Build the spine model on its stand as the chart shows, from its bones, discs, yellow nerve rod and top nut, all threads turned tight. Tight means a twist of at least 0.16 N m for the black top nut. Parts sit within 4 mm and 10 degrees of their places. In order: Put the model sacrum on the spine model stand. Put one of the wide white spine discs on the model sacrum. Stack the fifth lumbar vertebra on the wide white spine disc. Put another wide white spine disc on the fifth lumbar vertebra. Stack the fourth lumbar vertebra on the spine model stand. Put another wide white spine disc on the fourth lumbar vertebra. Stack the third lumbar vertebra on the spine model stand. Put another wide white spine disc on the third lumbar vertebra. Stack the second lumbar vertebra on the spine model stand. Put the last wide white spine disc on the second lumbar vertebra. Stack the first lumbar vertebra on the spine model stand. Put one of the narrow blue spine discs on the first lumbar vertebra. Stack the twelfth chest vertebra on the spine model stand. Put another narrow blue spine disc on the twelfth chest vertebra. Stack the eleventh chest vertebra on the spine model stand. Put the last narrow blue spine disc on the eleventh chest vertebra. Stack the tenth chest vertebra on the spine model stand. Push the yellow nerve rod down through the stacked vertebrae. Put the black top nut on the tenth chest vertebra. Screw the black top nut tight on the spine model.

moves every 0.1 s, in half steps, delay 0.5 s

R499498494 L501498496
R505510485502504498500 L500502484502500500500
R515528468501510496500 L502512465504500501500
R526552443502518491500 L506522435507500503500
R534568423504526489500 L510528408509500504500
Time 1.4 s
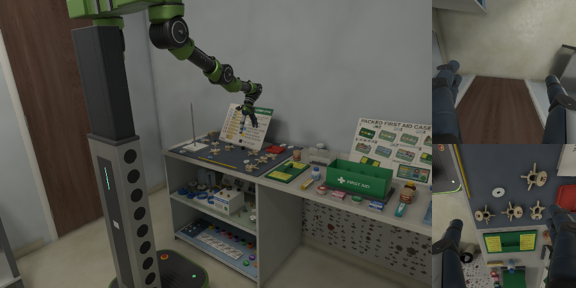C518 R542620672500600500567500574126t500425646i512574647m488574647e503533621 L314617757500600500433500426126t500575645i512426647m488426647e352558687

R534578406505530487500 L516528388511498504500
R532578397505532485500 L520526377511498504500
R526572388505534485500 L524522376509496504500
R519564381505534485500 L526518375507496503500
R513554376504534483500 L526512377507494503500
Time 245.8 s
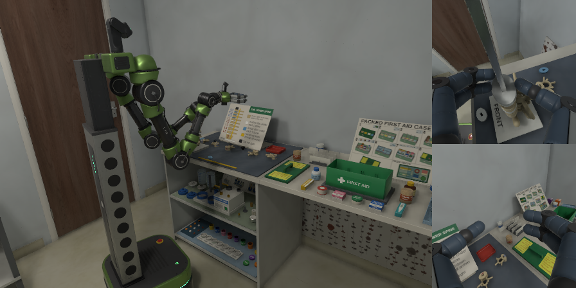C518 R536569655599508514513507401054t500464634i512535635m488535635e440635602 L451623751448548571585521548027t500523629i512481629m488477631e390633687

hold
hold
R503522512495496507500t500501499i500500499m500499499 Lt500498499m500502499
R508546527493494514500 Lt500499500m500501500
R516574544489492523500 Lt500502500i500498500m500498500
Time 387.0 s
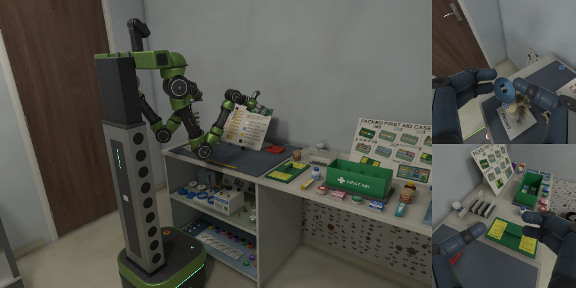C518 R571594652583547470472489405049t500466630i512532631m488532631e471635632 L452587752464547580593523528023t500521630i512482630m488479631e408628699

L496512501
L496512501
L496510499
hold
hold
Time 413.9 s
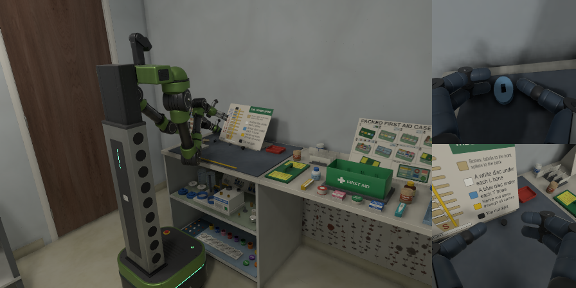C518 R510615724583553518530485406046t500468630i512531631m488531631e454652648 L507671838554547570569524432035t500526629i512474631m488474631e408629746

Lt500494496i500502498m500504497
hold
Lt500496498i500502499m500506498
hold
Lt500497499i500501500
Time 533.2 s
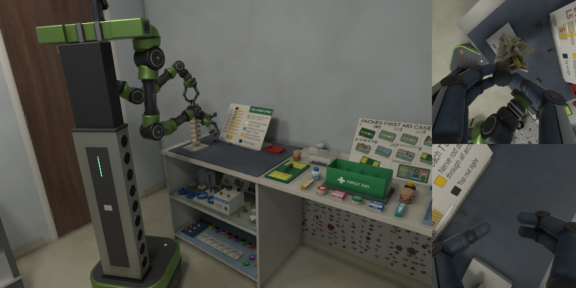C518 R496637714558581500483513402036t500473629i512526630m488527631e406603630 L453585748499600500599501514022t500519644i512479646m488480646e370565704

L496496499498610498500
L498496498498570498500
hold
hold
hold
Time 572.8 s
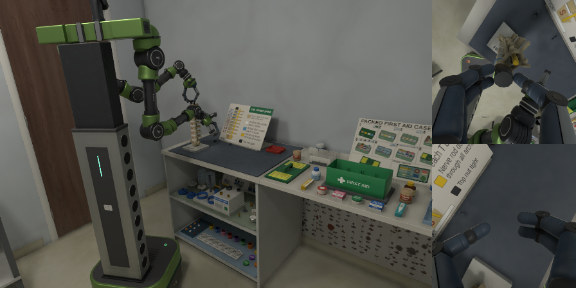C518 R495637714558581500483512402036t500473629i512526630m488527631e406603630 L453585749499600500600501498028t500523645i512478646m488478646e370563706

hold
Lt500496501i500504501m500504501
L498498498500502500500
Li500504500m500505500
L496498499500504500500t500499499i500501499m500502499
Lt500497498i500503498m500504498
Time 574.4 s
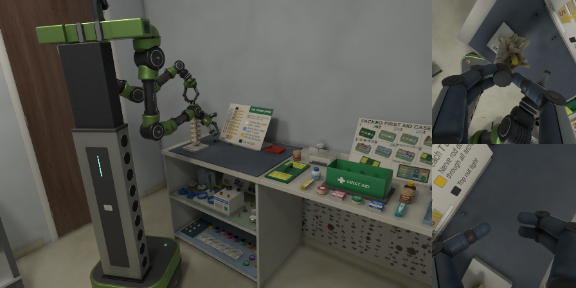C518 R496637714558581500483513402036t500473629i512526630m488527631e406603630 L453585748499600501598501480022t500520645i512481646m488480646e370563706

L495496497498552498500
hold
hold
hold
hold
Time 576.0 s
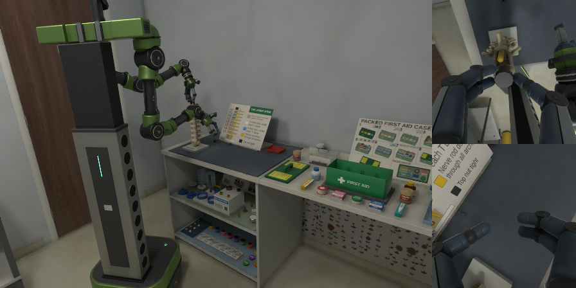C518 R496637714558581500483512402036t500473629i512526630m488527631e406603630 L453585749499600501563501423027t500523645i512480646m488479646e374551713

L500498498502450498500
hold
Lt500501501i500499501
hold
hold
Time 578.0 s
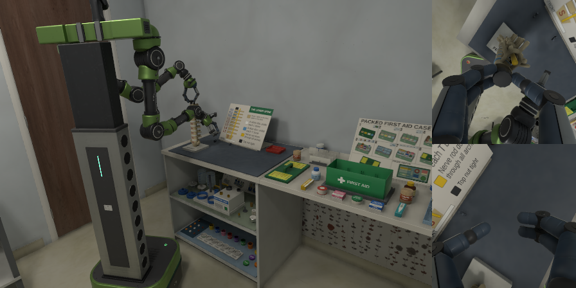C518 R496637714558581500483513402036t500473629i512526630m488527631e406603630 L453585749499600501598501480021t500519645i512481646m488480646e370563706

L495496497498550498500
hold
hold
hold
hold
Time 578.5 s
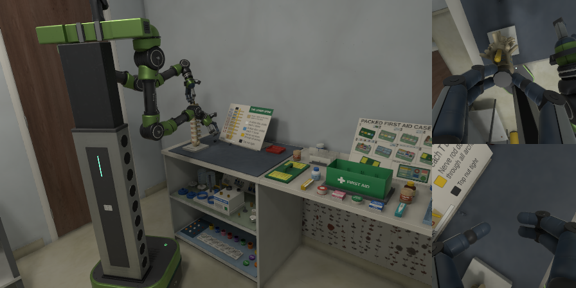C518 R496637714558581500483513402036t500473629i512526630m488527631e406603630 L453585748500600501542501409021t500519645i512482646m488480646e375547714

L496498499t500495498i500503499m500504499
L496498499500490500500t500501500i500501500m500501500
L496498501500454502500t500502500i500499500m500498500
L496498501500414502500t500502500i500497500m500497500
L498498498500384500500t500502500i500496500m500497500
L498498498500370498500
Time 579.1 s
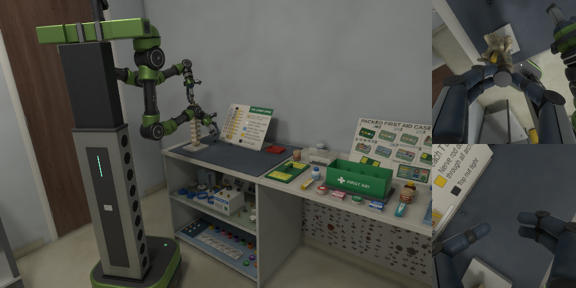C518 R496637714558581500483513402036t500473629i512526630m488527631e406603630 L453585748501600500529500404021t500519645i512482646m488480646e377541715

L497498497500366498500
L497498497500366498500
L500498498502366498500t500501500i500499500
L500498498502372498500i500499500
L500498498502408498500t500501500i500499500
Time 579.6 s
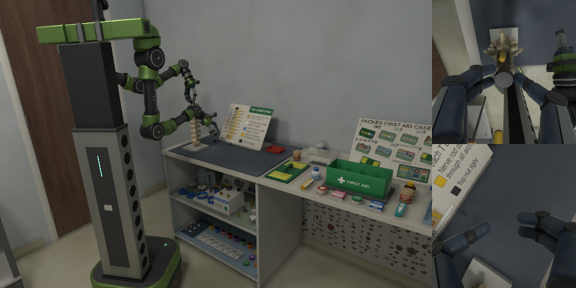C518 R496637714558581500483512402036t500473629i512526630m488527631e406603630 L453585749499600500570501429028t500523645i512479646m488477646e374550713

Li500499500m500499500
hold
hold
hold
hold
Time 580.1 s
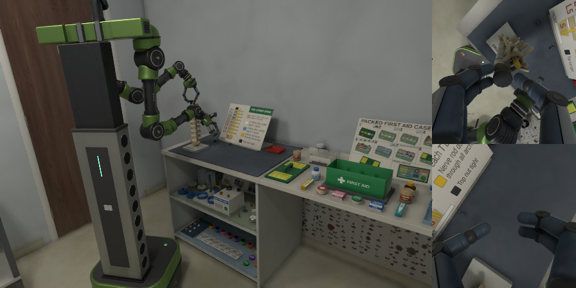C518 R496637714558581500483513402036t500473629i512526630m488527631e406603630 L453585749499600500600501507030t500524645i512477646m488477647e369565705

Lt500496500i500505500m500505500
L497498497500502500500
Lt500496500m500505500
L498498498500504500500t500499500i500501500m500501500
L498498498500504500500t500497499i500503499m500504499
L498498498500510500500t500492497i500506498m500507498
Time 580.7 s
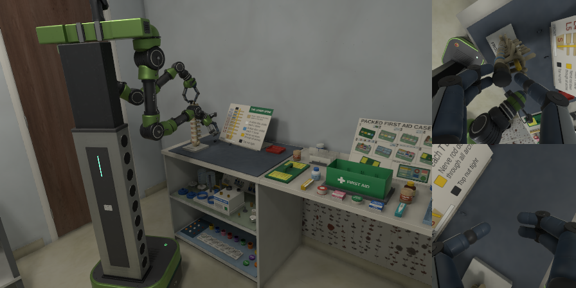C518 R496637714558581500483512402036t500473629i512526630m488527631e406603630 L453585749500600500596500529031t500525645i512476646m488476647e369566703

L498498498500546500500t500490496i500508497m500509497
L498498498500586500500
L497498497500614500500t500490497i500509498m500510497
L497496497500628498500
L495496497500632498500i500508498
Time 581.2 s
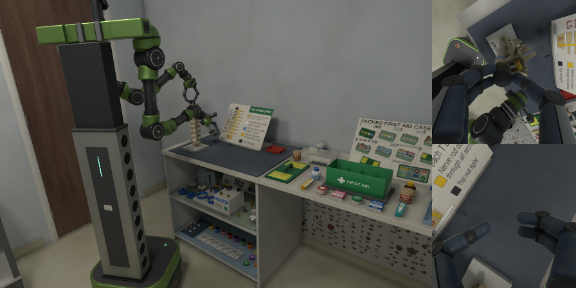C518 R495637714558581500483512402036t500473629i512526630m488527631e406603630 L453585749500600500596500527024t500520645i512480647m488479647e369566703

L495496497498634498500
L495496497498634498500
L495496497498628498500
L495496497498592498500
hold
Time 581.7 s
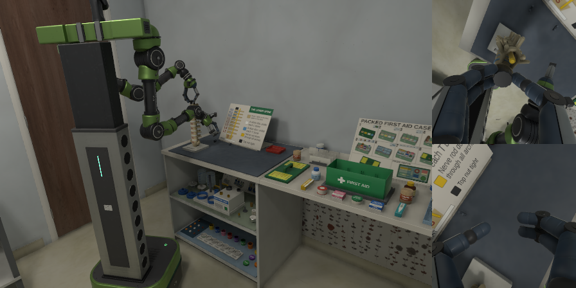C518 R496637714558581500483513402036t500473629i512526630m488527631e406603630 L453585748499600501592501462021t500519644i512482646m488481646e370561708

hold
hold
L496496499500502500500
hold
hold
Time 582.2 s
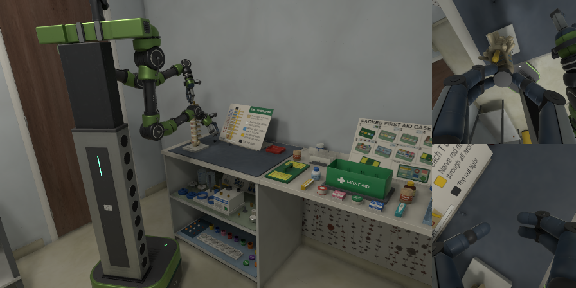C518 R496637714558581500483513402036t500473629i512526630m488527631e406603630 L453585748500600500533500406021t500520645i512482646m488481646e377543715

Lt500494498i500503499m500504499
L496498499500492500500t500499500i500500501m500500501
L496498499500454500500t500501500i500498500m500498500
L498498500500414500500t500503500i500497500m500497500
L498500498500384500500i500497499m500497499
L498498498500370500500
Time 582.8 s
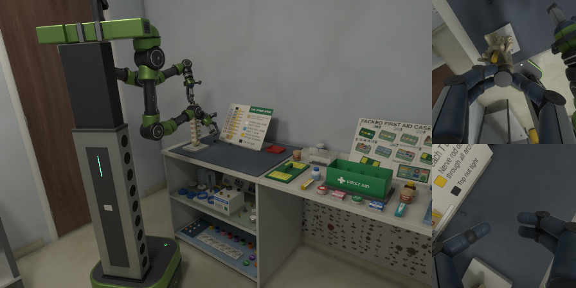C518 R496637714558581500483513402036t500473629i512526630m488527631e406603630 L453585748500600500529500404021t500520645i512482646m488481646e377541715

L497498497500366498500t500501500
L499498496502366498500i500499500
L499498496502366498500i500498500
L500498498502372498500m500499500
L500496498502408498500
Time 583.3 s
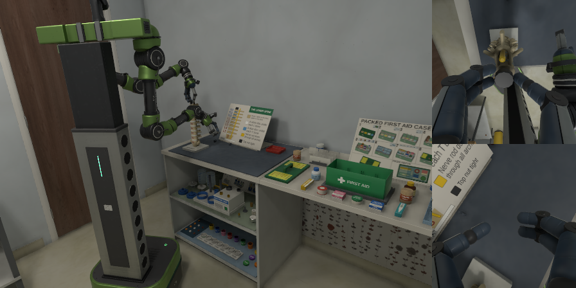C518 R496637714558581500483512402036t500473629i512526630m488527631e406603630 L453585749499600500570501429028t500524645i512479646m488478646e374551713

Lt500501500i500499500
L498498498
hold
hold
hold
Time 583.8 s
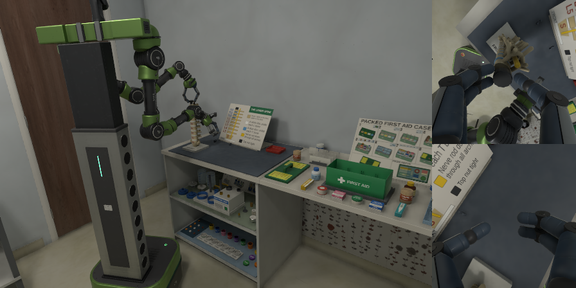C518 R496637714558581500483513402036t500473629i512526630m488527631e406603630 L453585749499600500599501515030t500524645i512477646m488477646e369565705

Lt500496500i500504500m500504500
L497498497500502500500
Lt500496500m500504500
L498498498500504500500t500496500i500500501m500499500
Lt500498500i500501500m500502500
L498498498500510500500t500495498i500504499m500505499
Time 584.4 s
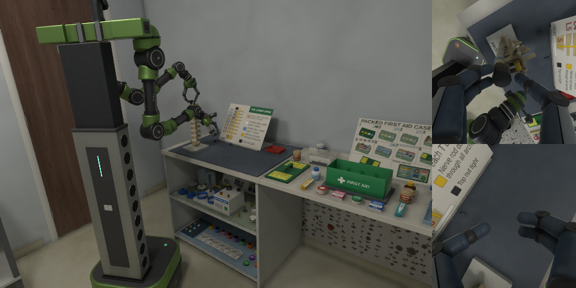C518 R496637714558581500483512402036t500473629i512526630m488527631e406603630 L453585749500600500596500529031t500525645i512477646m488476646e369566703

L498498498500546500500t500491496i500508497m500509497
L495498497500586500500i500508497m500509497
L495498497500616500500t500491497i500509497m500510497
L495496497500628498500i500508498m500509498
L495496497498632498500t500490497
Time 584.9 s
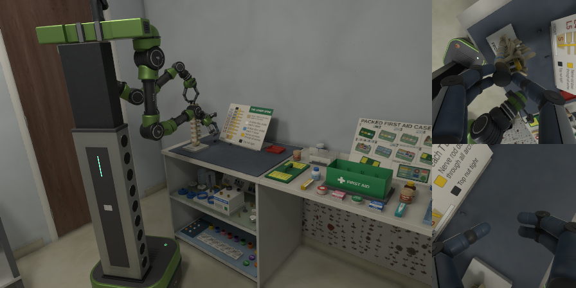C518 R495637714558581500483512402036t500473629i512526630m488527631e406603630 L453585749500600500596500527024t500520645i512479647m488478647e369566703

L495496497498634498500m500508498
L496496499498634498500
L496496499498628498500
L495496497498592498500
hold
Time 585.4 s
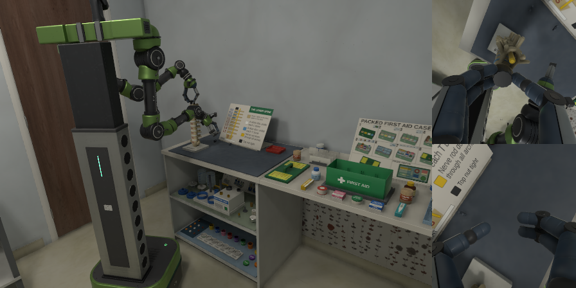C518 R496637714558581500483512402036t500473629i512526630m488527631e406603630 L453585748499600501592501462021t500519644i512482646m488480646e370561708

hold
hold
hold
hold
Lt500495498i500503499m500504499
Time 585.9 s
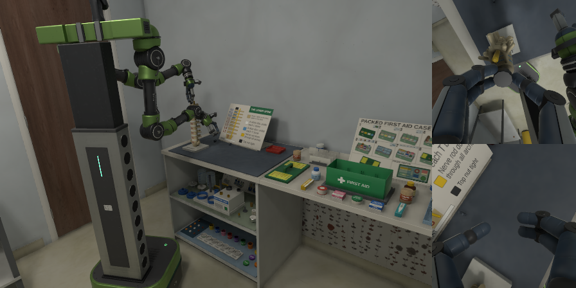C518 R496637714558581500483513402036t500473629i512526630m488527631e406603630 L453585748500600501533500406021t500520645i512482646m488481646e377543715

L496498499500492500500t500501500i500501500m500501500
L496498501500456500500t500502500i500498500m500498500
L498498500500414500500t500502500i500497500m500497500
L498498498500384500500t500501500m500497500
L498498498500370500500
L497498497500366498500
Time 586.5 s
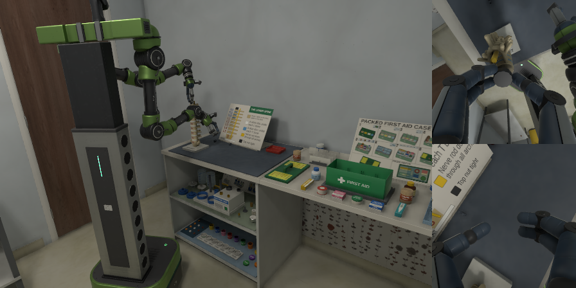C518 R496637714558581500483513402036t500473629i512526630m488527631e406603630 L453585748500600500529500404022t500520645i512482646m488481646e377541715

L499498496500366498500i500499500
L500498498502366498500
L500498498502372498500t500501500i500498500m500499500
L500498498502408498500
L498498498502450498500
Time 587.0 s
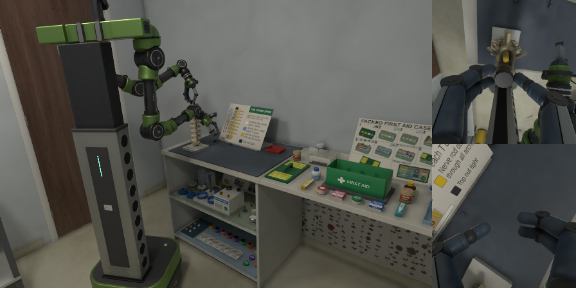C518 R495637714558581500483512402036t500473629i512526630m488527631e406603630 L453585749499600500583501444028t500523645i512479646m488477647e372554712

Li500499501
hold
Lt500501500
hold
Lt500496501i500505500m500505500
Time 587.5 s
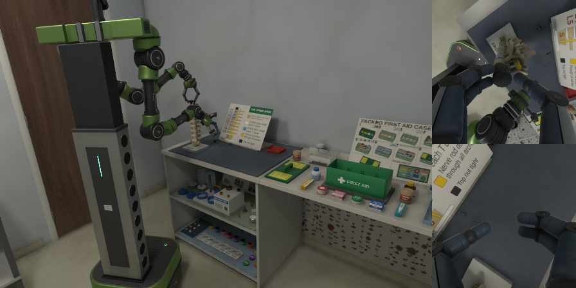C518 R496637714558581500483513402036t500473629i512526630m488527631e406603630 L453585749500600500597500525030t500524645i512477646m488476647e369565704

L497498497500502500500i500506500
Lt500496500m500505500
L498498498500504500500t500499499i500501499m500502499
Lt500496498i500504498m500504498
L498498498500504500500t500492496i500507497m500507497
L498498498500526500500t500490496i500509497m500509497
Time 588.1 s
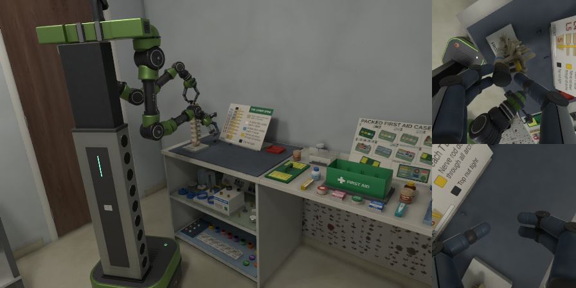C518 R496637714558581500483513402036t500473629i512526630m488527631e406603630 L453585749500600500596500529028t500523646i512478647m488477647e369566703

L498498498500566500500i500509497m500509497
L497496497500602500500
L497496497500622498500
L497496497500630498500
L497496497498634498500
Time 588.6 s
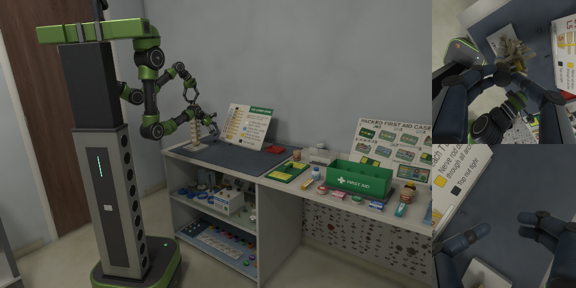C518 R495637714558581500483512402036t500473629i512526630m488527631e406603630 L453585749500600500596500527023t500520644i512481646m488479646e369566703

L495496497498634498500
L496496499498634498500
L493496495498612498500
L495498497500482500500i500504499
Li500501500m500509498
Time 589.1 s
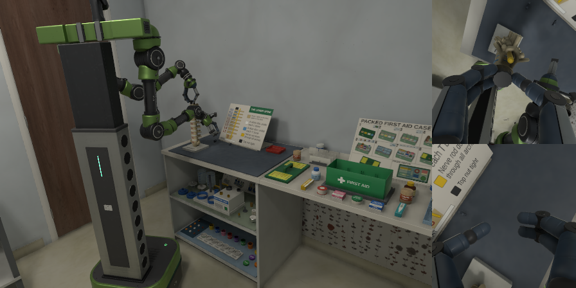C518 R496637714558581500483512402036t500473629i512526630m488527631e406603630 L453585748499600501589501453021t500519644i512482646m488480646e371560709

hold
hold
hold
hold
hold
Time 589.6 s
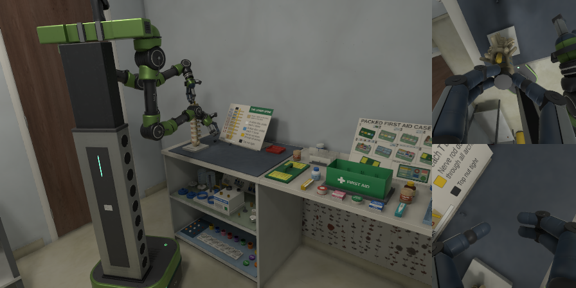C518 R496637714558581500483512402036t500473629i512526630m488527631e406603630 L454585749500600501543501410020t500520644i512486644m488480646e376545714

Lt500490497i500499500m500511496
hold
Lt500495498m500506498
L490498492498496500500t500501500i500501500m500500501
L488498490496482501500t500502500i500499500m500499500
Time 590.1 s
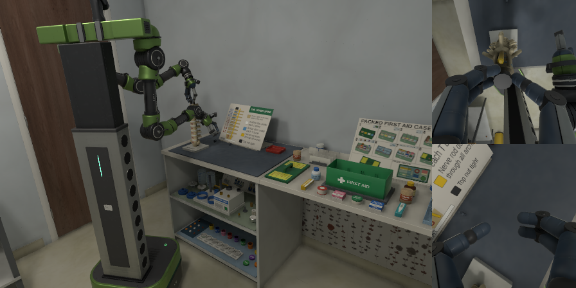C518 R496637714558581500483512402036t500473629i512526630m488527631e406603630 L454585749500600501563501422020t500519644i512486645m488479646e374551713

L488500490496458501500t500503500i500498500m500498500
L490500492498438500500
L494500493500426500500
L497498495500436500500
L499498496500458500500
hold
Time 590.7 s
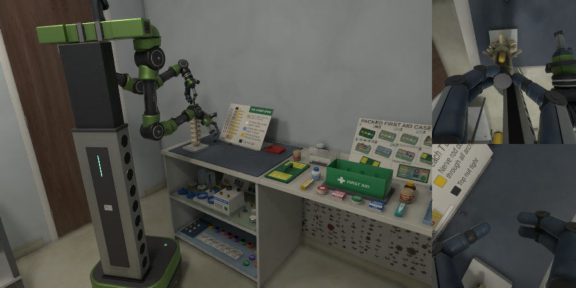C518 R496637714558581500483512402036t500473629i512526630m488527631e406603630 L453585749500600501565500424022t500521644i512485645m488477647e373552713

hold
Lt500499500i500503499
Lt500498500
Lt500499501i500498501m500504500
Lt500498501m500505500
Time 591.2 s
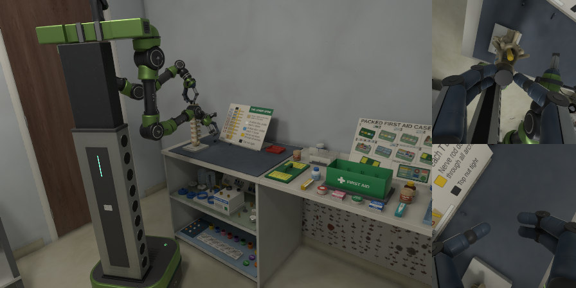C518 R495637714558581500483513402036t500473629i512526630m488527631e406603630 L452585748500600500590500456027t500523644i512481645m488476647e370559709

Lt500503501i500498501m500505500
Lm500505500
Lt500501500m500501500
Lt500489497i500508498m500508497
Lt500478492i500516495m500515494
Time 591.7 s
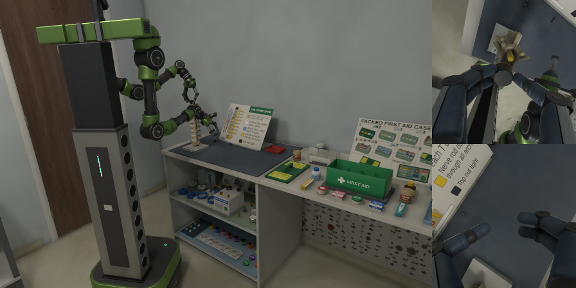C518 R496637714558581500483512402036t500473629i512526630m488527631e406603630 L453585748500600500591500459026t500522645i512480646m488478647e370560709

Lt500473488i500521492m500521491
hold
Li500521492m500521492
hold
hold
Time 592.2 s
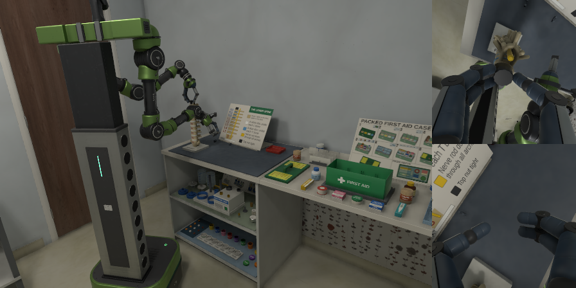C518 R495637714558581500483512402036t500473629i512526630m488527631e406603630 L453585748500600500591500459022t500521645i512480646m488482646e370560709

L496498499500504500500
L495498497500508500500
L495498497500514500500
L495498497500520500500
L495498497500522498500
L495498497500524498500
L496498499500520498500
L498498498500516500500
